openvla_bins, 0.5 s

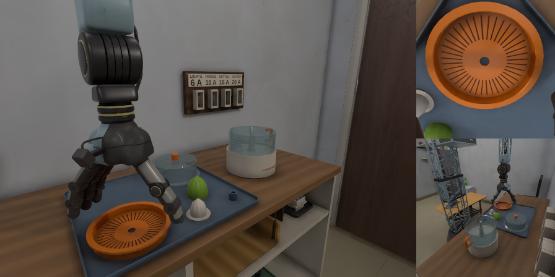R -158 138 428, 1 97 25, -97 -5 23, 152, tips 0 -102 170, 30 100 172, 0 99 173, -30 99 173. Camera 1100, -1 -97 -25

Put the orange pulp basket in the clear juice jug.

129 139 133 128 128 128 255 128 128 128 128 128 128 128 128 128 128 128 128
